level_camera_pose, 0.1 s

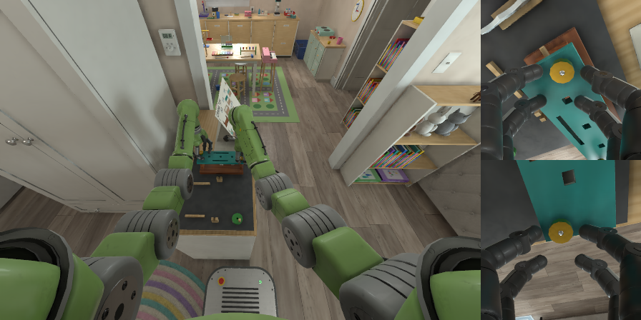R 15 631 508, 7 100 -2, 23 0 97, 37, tips 18 -26 146, 18 26 147, -18 23 146, -18 -24 146. L -197 630 542, 6 100 -4, 55 0 84, 37, tips 19 27 147, 18 -26 147, -18 -24 147, -18 23 146. Base. Camera 752, -1 79 62, 100 1 0
R504658377507600498523500597037t500500500i500500500m500500500r500500500 L451658386506600496555500584037t500500500i500500500m500500500r500500500 B500500500

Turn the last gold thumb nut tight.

R504658379507600501484500599034t500501500i500499500m500501500r500499500 L451658387507600499518500598034t500499500i500501500m500499500r500502500
